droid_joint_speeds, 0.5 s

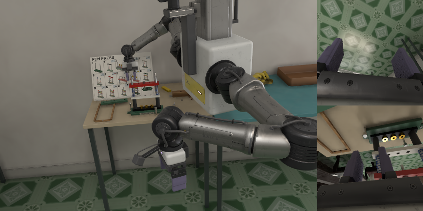R joints 53 111 -85 94 -58 63 -103, 229 -669 943, 8 29 -95, -96 27 1, 32. L joints 65 90 -61 130 93 -93 41, 340 419 1050, 0 0 -100, 0 -100 0, 94. Torso joints 343. Base. Camera 545 1091 1628, -23 -86 -45, -95 30 -8

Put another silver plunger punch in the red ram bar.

[-0.02, -0.27, -0.24, -0.06, 0.24, -0.29, -0.12, 0.66, 0.00, 0.00, 0.00, 0.00, 0.00, 0.00, 0.00, 0.00, 0.000, 0.000, 0.000, 0.000]
